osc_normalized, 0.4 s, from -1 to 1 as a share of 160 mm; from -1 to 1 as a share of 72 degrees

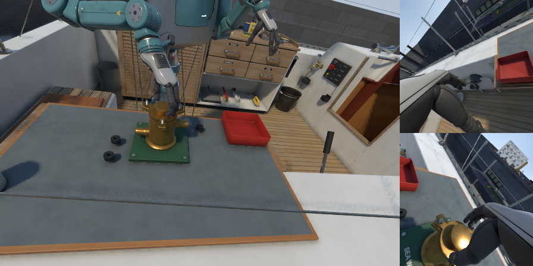R 369 -341 168, 0 -1 -100, 98 -20 0, 70, tips 15 4 124, 24 89 126, 6 89 125. L 369 179 285, 0 0 -100, -100 0 0, 96, tips 15 12 123, 21 -106 124, 4 -106 125. Base. Camera 720 -654 464, -43 65 -63, 73 66 19

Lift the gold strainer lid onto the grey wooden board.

[0.001, 0.000, -0.042, 0.000, 0.000, 0.000, -0.43, 0.000, 0.016, 0.000, 0.000, -0.007, 0.000, 0.000, -0.012, 0.000, 0.000, 0.000, 0.000, 0.000, 0.000, 0.000, -1.00, 0.000, 0.000, 0.000, 0.000, 0.000, 0.000, 0.000, 0.000, 0.000, 0.000, 0.000, 0.000]
